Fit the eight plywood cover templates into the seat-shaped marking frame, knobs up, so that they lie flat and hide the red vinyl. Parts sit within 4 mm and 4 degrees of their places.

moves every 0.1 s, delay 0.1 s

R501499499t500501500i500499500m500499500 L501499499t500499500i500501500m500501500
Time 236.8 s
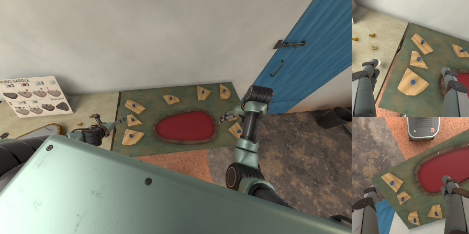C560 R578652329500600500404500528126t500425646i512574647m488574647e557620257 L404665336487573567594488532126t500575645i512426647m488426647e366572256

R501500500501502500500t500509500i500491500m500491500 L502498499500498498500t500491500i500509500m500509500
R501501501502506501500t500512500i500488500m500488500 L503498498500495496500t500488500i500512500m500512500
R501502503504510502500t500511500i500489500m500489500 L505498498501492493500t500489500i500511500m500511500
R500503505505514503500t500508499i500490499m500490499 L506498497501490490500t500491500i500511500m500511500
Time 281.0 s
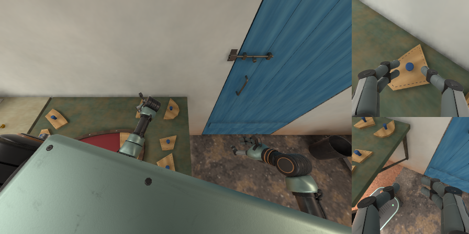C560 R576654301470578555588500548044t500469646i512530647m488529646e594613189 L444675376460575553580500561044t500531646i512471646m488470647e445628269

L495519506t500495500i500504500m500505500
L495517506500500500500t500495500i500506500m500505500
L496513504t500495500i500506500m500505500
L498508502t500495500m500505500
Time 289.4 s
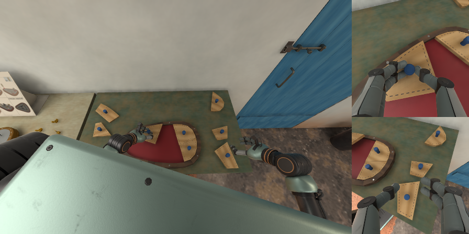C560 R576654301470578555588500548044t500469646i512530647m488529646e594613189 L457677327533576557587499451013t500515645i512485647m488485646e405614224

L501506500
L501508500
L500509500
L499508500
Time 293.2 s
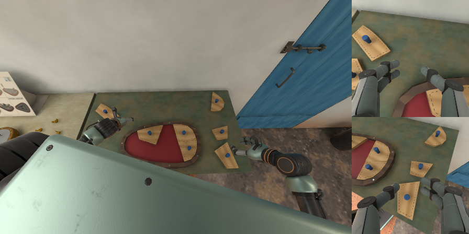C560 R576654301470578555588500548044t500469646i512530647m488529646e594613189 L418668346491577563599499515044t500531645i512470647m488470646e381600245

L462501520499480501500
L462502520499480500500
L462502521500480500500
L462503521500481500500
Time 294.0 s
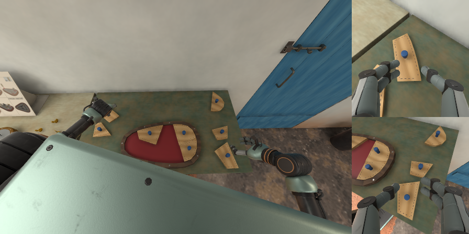C560 R576654301470578555588500548044t500469646i512530647m488529646e594613189 L386671363460579546575500566044t500531645i512470647m488470646e385605263

L482510510500492501500
L489508506500496500500
L496504501
hold
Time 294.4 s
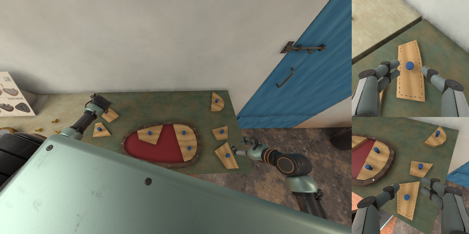C560 R576654301470578555588500548044t500469646i512530647m488529646e594613189 L377675368454579540566500575044t500531645i512470647m488470646e391609269

hold
hold
hold
hold
hold
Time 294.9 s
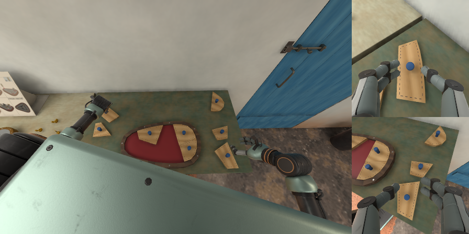C560 R576654301470578555588500548044t500469646i512530647m488529646e594613189 L377676368454579540566500575044t500531645i512470647m488470646e391609269

hold
hold
hold
L500498499
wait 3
L498507501500500501500t500495500i500506500m500505500
L496515503501500501500
L496519504t500495500
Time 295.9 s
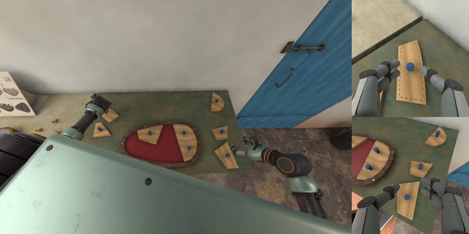C560 R576654301470578555588500548044t500469646i512530647m488529646e594613189 L376677369454579540566501575040t500529645i512472647m488472646e392609269

L496516503t500495500i500506500m500505500
L497513502t500495500i500506500m500505500
L498508501t500495500i500506500
L499504500t500495500i500506500m500505500
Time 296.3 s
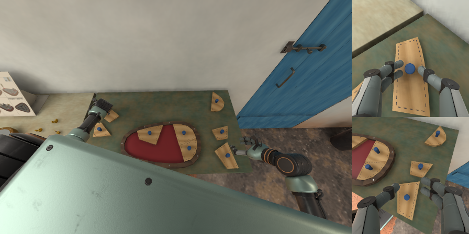C560 R576654301470578555588500548044t500469646i512530647m488529646e594613189 L375684370453579541566500575028t500523645i512479647m488478646e396612271

Lt500495500i500506500m500505500
Lt500495500i500506500
Lt500495500i500506500m500505500
Lt500501500i500501499m500505500
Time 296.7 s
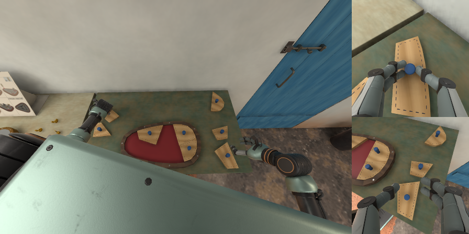C560 R576654301470578555588500548044t500469646i512530647m488529646e594613189 L375685370453579541566500575018t500518646i512484647m488483646e397613272

Lt500501500m500505500
Lt500498500i500503499m500501500
Lt500490497i500508498m500503499
Lt500485495i500511497m500506497
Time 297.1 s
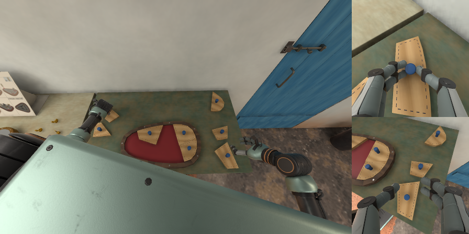C560 R576654301470578555588500548044t500469646i512530647m488529646e594613189 L375685370453579541566500575017t500519646i512485647m488486647e397613272

Lt500486494i500511496m500508496
Lt500486495i500512496m500509497
Lt500487495m500509497
L501497499i500513496
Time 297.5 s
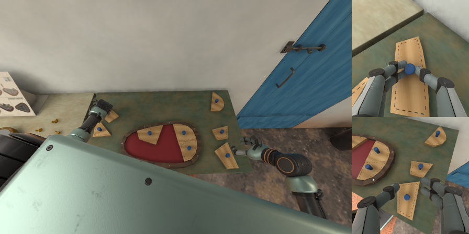C560 R576654301470578555588500548044t500469646i512530647m488529646e594613189 L375685370453579541566500575013t500516645i512485647m488486646e397613271

L505492495500503500500i500513495
L511486491500508500500
L517485486500513500500t500486494m500509496
L522485483500515500500
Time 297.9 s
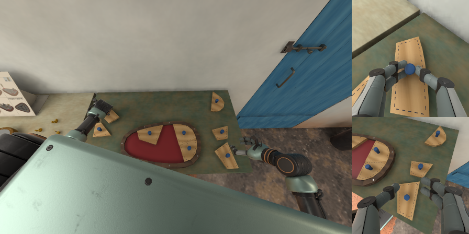C560 R576654301470578555588500548044t500469646i512530647m488529646e594613189 L378681368456579544571500570013t500516645i512486647m488486646e394612268

L526487480500517500500t500484493i500514494m500511495
L528488479500519500500t500483492i500515494m500512495
L529490478500521500500
L528491479500520500500m500511496
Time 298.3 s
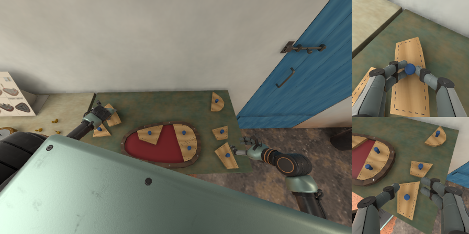C560 R576654301470578555588500548044t500469646i512530647m488529646e594613189 L389677361468578553586501550013t500516645i512486647m488486646e385605259

L529492478500520499500
L528492479500520499500
L528493479500520500500
L528493479500520500500
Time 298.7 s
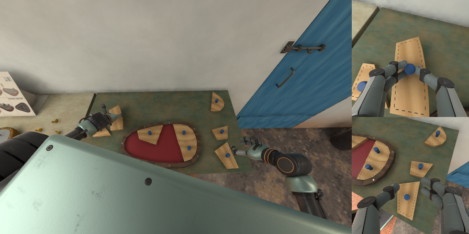C560 R576654301470578555588500548044t500469646i512530647m488529646e594613189 L401674352485579560597500523013t500516645i512486647m488486646e378596253

L528493479500520500500
L528494480500520500500
L528494479500520499500
L529494479499520499500
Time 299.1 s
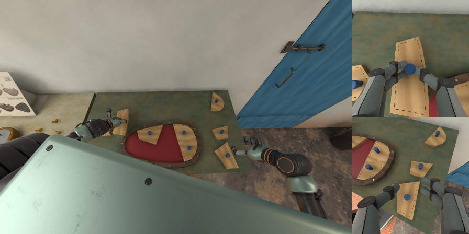C560 R576654301470578555588500548044t500469646i512530647m488529646e594613189 L414671343505578562600500491013t500516645i512486647m488486646e371586251

L528495480499520500500
L529495480500520500500
L528495480500520500500
L528496479500520500500
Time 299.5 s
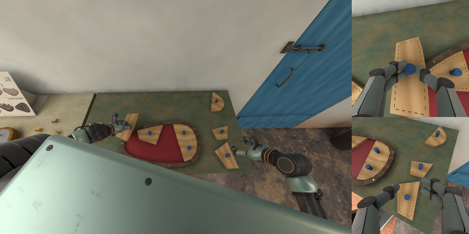C560 R576654301470578555588500548044t500469646i512530647m488529646e594613189 L425670336520579558595500467013t500516645i512486647m488486646e369582251

L528496480500520500500
L528496480500520499500
L528496480500520499500
L529497480500521500500
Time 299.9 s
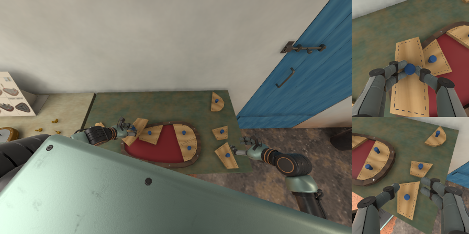C560 R576654301470578555588500548044t500469646i512530647m488529646e594613189 L437668328536579551582500442013t500516645i512486647m488486646e369581250

L529497480500520500500
L529498480500520500500
L528498480500520500500
L529498480500521500500
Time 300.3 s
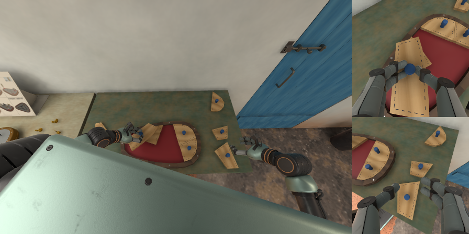C560 R576654301470578555588500548044t500469646i512530647m488529646e594613189 L450668318549579537560500420013t500516645i512486647m488486646e374589243

L529499480500521500500
L529500481500521500500
L529500481500521500500
L529500481500520500500
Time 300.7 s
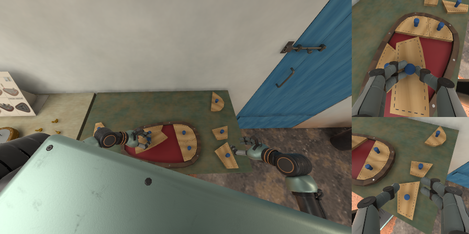C560 R576654301470578555588500548044t500469646i512530647m488529646e594613189 L461668311557579523537500407013t500516645i512486647m488486646e381597237

L529502480500520500500
L528503481500520500500
L528505481500520500500
L528507482500520500500
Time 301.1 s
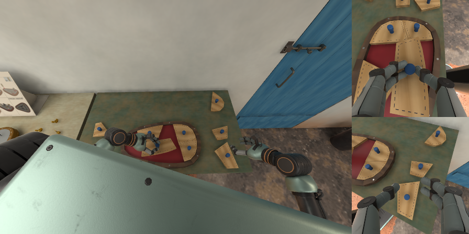C560 R576654301470578555588500548044t500469646i512530647m488529646e594613189 L473669303562579507510501400013t500516645i512486647m488486646e397611231

L526510483499518500500
L521512486499515500500
L513513491500510500500
L506512495500505500500
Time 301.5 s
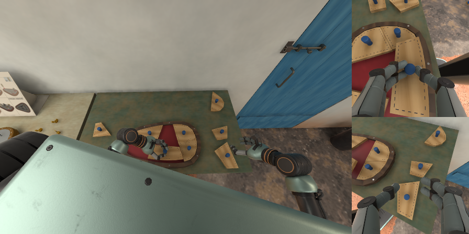C560 R576654301470578555588500548044t500469646i512530647m488529646e594613189 L483673296561578491486500401013t500516645i512486647m488486646e416620228

L502507497500502500500
hold
hold
hold
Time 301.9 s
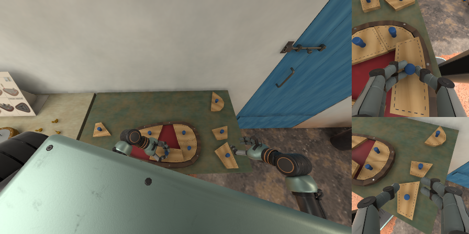C560 R576654301470578555588500548044t500469646i512530647m488529646e594613189 L484676295561579490483500401013t500516645i512486647m488486646e421622227

hold
hold
L499500500
hold
hold
L499499500
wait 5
L499502499499498500500
L499505499498497500500
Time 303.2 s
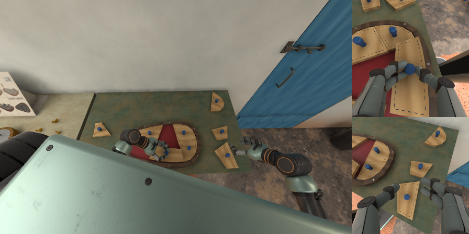C560 R576654301470578555588500548044t500469646i512530647m488529646e594613189 L484676296561579490483500401013t500516645i512486647m488486646e421622227

L499506499
L499506500500499500500
L500506500
L500507499
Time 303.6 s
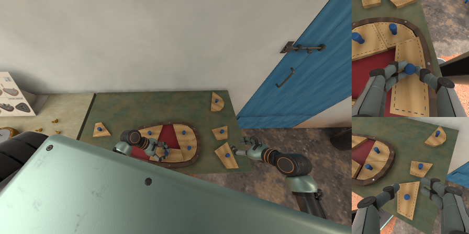C560 R576654301470578555588500548044t500469646i512530647m488529646e594613189 L484679296561578490486498401013t500516645i512486647m488486646e421622227

L500506499
L500505498
L500504498
L500503498
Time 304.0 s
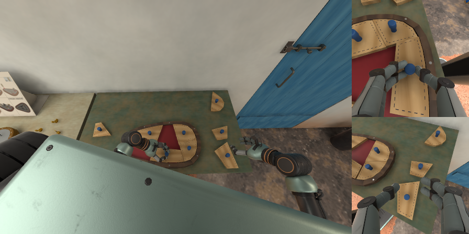C560 R576654301470578555588500548044t500469646i512530647m488529646e594613189 L484682295561578491487499401013t500516645i512486647m488486646e422622227

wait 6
L500500499t500491497i500508498m500506498
L500501499t500501500i500501500m500501500
L500500500t500502500i500499500m500499500
Lt500503500i500497500m500497500
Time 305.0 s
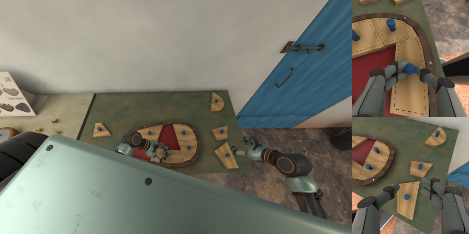C560 R576654301470578555588500548044t500469646i512530647m488529646e594613189 L484683295561578491487499401015t500518646i512485647m488486646e423622227

Lt500503500i500496500m500496500
L499499499t500507500i500490499m500491500
Lt500512500i500486499m500487500
Lt500510500i500489499
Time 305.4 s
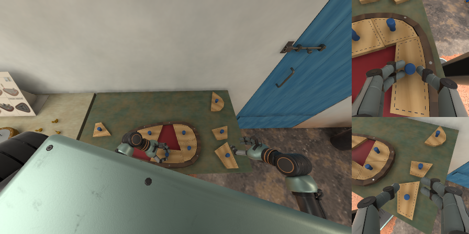C560 R576654301470578555588500548044t500469646i512530647m488529646e594613189 L484683295561578490487499401026t500523646i512479647m488480646e423622227

Lm500492500
hold
R500503498500499500500 L500495500
R500511493500497500500 L500483500
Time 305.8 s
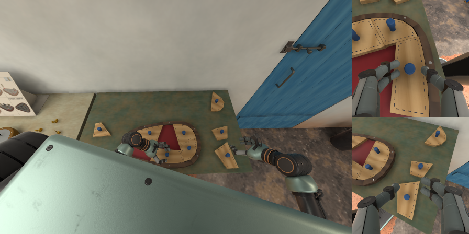C560 R576654301470578555588500548044t500469646i512530647m488529646e594613189 L484682295561578491487499401043t500531646i512470646m488470646e423622226

R501520488500495500500 L497472503
R501528484500492499500 L492467510500499500500
R501533483499491499500 L487469519500498499500
R500534484499492499500 L485472528500498499500
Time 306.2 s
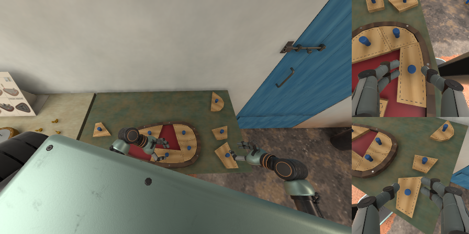C560 R576663296466578552583500555044t500469646i512530647m488529646e593612187 L482671298561579491488499401044t500531646i512470646m488470646e418621228

R499529488500493500500 L485477533500497499500
R499522492500495500500 L486478537500497499500
R499514496500497500500 L486480538501497500500
R499506498 L486482539501497500500
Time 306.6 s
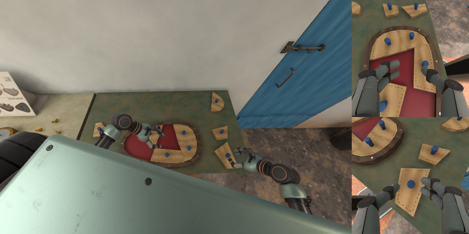C560 R576674291462578549578500562044t500469646i512530647m488529646e590613185 L477662312562578494491499400044t500531646i512470646m488470646e405619243

L487484538501496499500
L488485536500496499500
L490488531
L493492522501498500500
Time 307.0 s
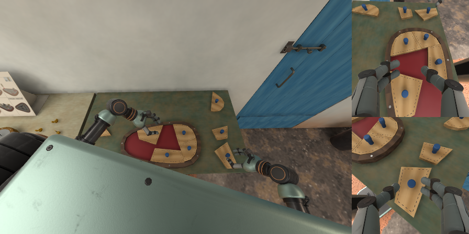C560 R576675291461579548578500563044t500469646i512530647m488529646e589614185 L471655327563578497496499400044t500531646i512470646m488470646e398616257

L496495513
L498497505
hold
hold
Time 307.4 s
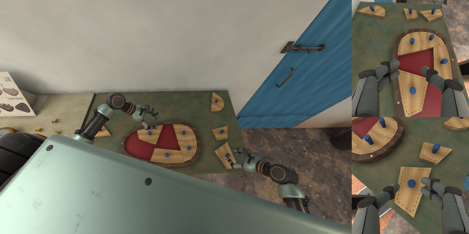C560 R576675291461579548578500563044t500469646i512530647m488529646e589614185 L470654332563578498498500400044t500531646i512470646m488470646e397615263

hold
hold
R501499499
R502499500 L500499498
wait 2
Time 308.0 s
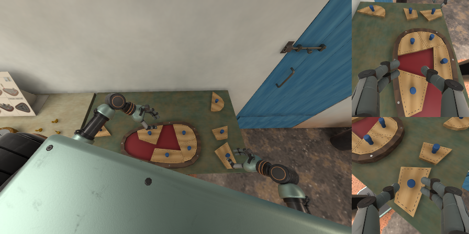C560 R576675291461579548578500563044t500469646i512530647m488529646e589614185 L470654332563578499498500400044t500531646i512470646m488470646e397615263

hold
L500500499
hold
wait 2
R497508500t500505500i500495500m500495500
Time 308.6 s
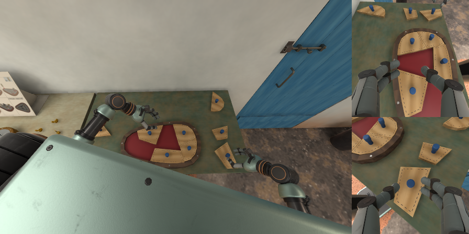C560 R576675291461579548578500563044t500469646i512530647m488529646e589614186 L470654332563578499498500400044t500531646i512470646m488470646e397615262

R495516502
R494519504t500505500i500495500
R496516504t500505500i500495500m500495500
R497513503t500505500i500495500m500496500 L500499499
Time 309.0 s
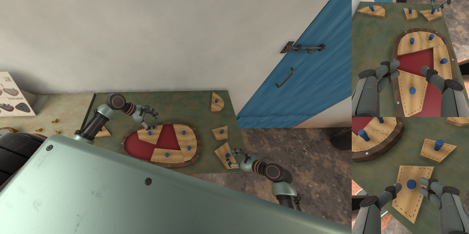C560 R575681293461579548578500563034t500474646i512525647m488525646e584617188 L470654332563578499498500400044t500531646i512470646m488470646e397615262

R498509501t500505500i500495500m500496500
R499504500t500505500i500495500m500496500
Rt500505500i500495500m500496500
Rt500505500i500495500m500496500
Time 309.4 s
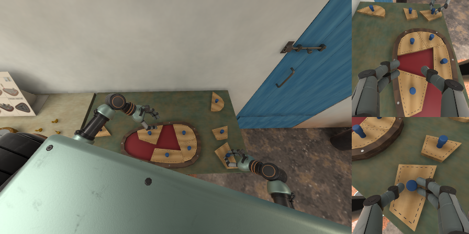C560 R574685293461579548578500563023t500480646i512520647m488520646e580619190 L470654332563578499498500400044t500531646i512470646m488470646e397615262

Rt500505500i500495500m500496500
Rt500501500i500498500m500496500
Ri500500499m500496500
Ri500500499m500495500
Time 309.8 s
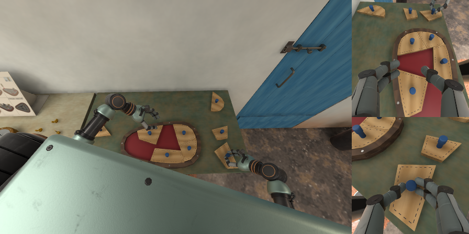C560 R574685293461579548578500563017t500483646i512517647m488516647e580619190 L470654332563578499498500400044t500531646i512470646m488470646e397615262

Rt500502499i500498499m500499500
Rt500509497i500493498m500496498
Rt500515494i500489496m500492496
Ri500490497
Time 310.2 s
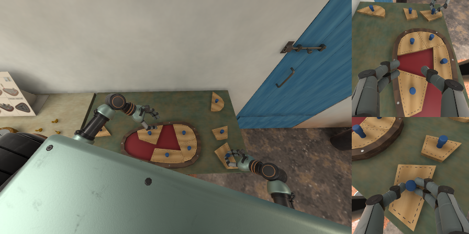C560 R574685293461579548578500563015t500483646i512516646m488515646e580619190 L470654332563578499498500400044t500531646i512470646m488470646e397615262

Ri500490497
R500498500i500489497m500492497
R501491502500503500500
R503483505500505500500t500513495i500489496m500491497
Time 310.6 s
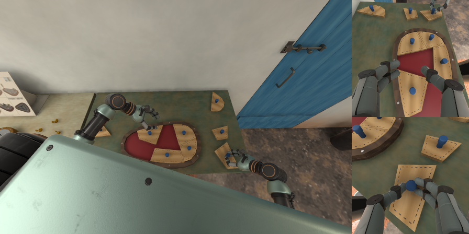C560 R574685293462579548578500562014t500484645i512516646m488514646e580619190 L470654332563578499498500400044t500531646i512470646m488470646e397615262

R505477508500508500500i500488496
R507474511500511500500
R507474512500512500500t500514494
R507475512500512500500t500516493i500487495m500490496
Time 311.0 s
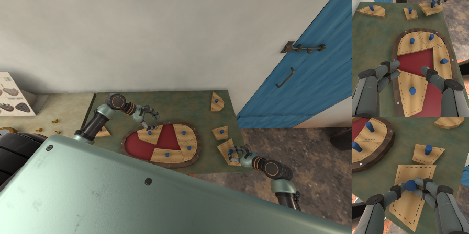C560 R577675298468579553586500552014t500484645i512516647m488514646e583618189 L470654332563578499498500400044t500531646i512470646m488470646e397615262

R506478511500510500500t500517493i500486495m500489496
R505481510500509500500
R503489505500506500500
hold
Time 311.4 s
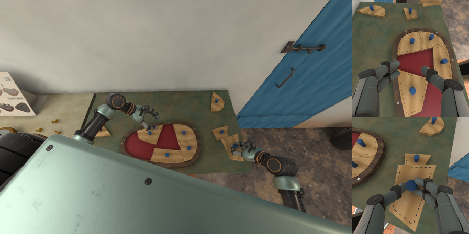C560 R579667302476579556592500539013t500485645i512516647m488514646e584618190 L470654332563578499498500400044t500531646i512470646m488470646e397615262

R500499499
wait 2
B499504500
B498511500
B496521500
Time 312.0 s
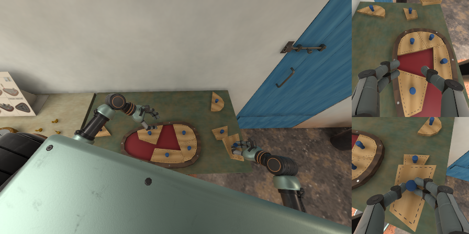C560 R579667302476579557592500538013t500485645i512516647m488514646e584618190 L470654332563578499498500400044t500531646i512470646m488470646e397615262

B494530500
B492538499
B490546499
B489553499
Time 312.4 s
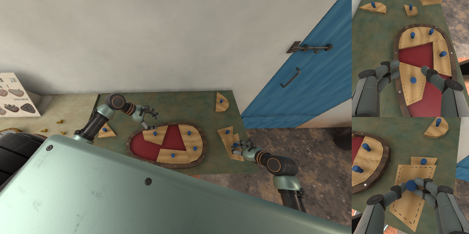C560 R579667302476579557592500538013t500485645i512516647m488514646e583618190 L469654332563578499498500400044t500531646i512470646m488470646e396615262

B488559500
B487563500
B486567499
B485569499
